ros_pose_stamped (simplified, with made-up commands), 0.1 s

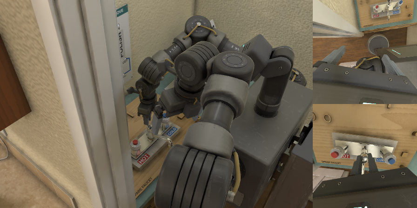R 504 12 162, 4 1 -100, 35 -94 1, 18. L 196 244 553, 21 2 -98, -36 -93 -10, 110. Base. Camera -109 684 1129, 46 -55 -69, -77 -64 0
right_pose: {position: {x: 0.5044, y: 0.0124, z: 0.1621}, orientation: {x: 0.984, y: 0.180, z: 0.018, w: 0.000}}
right_gripper: {position: 0.0184}
left_pose: {position: {x: 0.1961, y: 0.2438, z: 0.5532}, orientation: {x: -0.977, y: 0.186, z: -0.101, w: 0.030}}
left_gripper: {position: 0.1100}
base: {forward: 0.0000, left: 0.0000, turn_left: 0.000}

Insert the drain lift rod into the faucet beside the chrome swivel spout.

right_pose: {position: {x: 0.5045, y: 0.0126, z: 0.1710}, orientation: {x: 0.984, y: 0.180, z: 0.018, w: 0.000}}
right_gripper: {position: 0.0284}
left_pose: {position: {x: 0.1959, y: 0.2435, z: 0.5533}, orientation: {x: -0.977, y: 0.186, z: -0.101, w: 0.030}}
